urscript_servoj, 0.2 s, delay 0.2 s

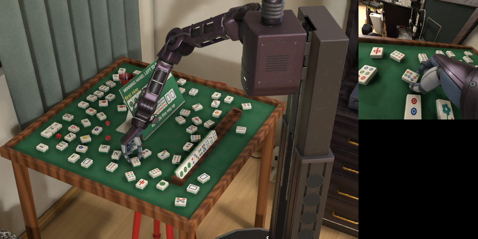R joints 59 36 -123 64 45 12 68, 479 -145 20, -15 39 -91, 94 35 0, 14, tips 13 20 105, 13 56 105, 6 36 62, -8 34 55, -18 33 50. Torso joints 773. Base. Camera 476 1558 1367, -8 -82 -57, -100 10 0
servoj([1.0298, 0.6338, -2.1421, 1.1169, 0.7828, 0.2040, 1.1918])
rq_move(211)
set_thumb([0.013, 0.020, 0.105])
set_index([0.013, 0.056, 0.105])
set_middle([0.006, 0.036, 0.062])
set_ring([-0.008, 0.034, 0.055])
set_little([-0.018, 0.033, 0.050])
set_torso([0.773])
set_base([0.000, 0.000, 0.0000])

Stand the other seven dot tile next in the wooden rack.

servoj([1.0734, 0.8217, -1.9971, 1.4437, 0.7401, -0.0195, 1.0852])
rq_move(254)
set_thumb([0.014, 0.038, 0.099])
set_index([0.015, 0.037, 0.099])
set_middle([0.006, 0.036, 0.058])
set_ring([-0.008, 0.034, 0.052])
set_little([-0.017, 0.034, 0.046])
set_base([0.000, 0.000, 0.0002])
